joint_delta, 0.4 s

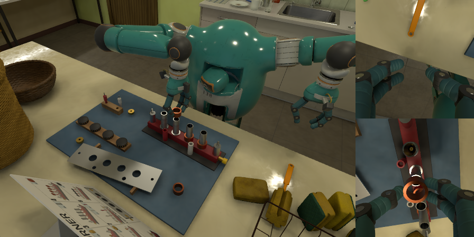R joints 104 59 -65 116 -74 97 105, 383 -118 164, 0 -2 -100, -91 41 -1, 29, tips 0 -23 145, 12 22 147, -12 22 146. L joints 126 102 -94 129 -64 91 -37, 319 315 190, 0 0 -100, 3 -100 0, 32, tips 0 25 145, 12 -24 147, -12 -24 147. Torso joints 469. Base. Camera 970 66 683, -71 -21 -67, -31 95 2

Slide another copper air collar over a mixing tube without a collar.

R495499498504494494502485t500512496i500490497m500490497 L500500500500500500500501t500500500i500500500m500500500 B500500500
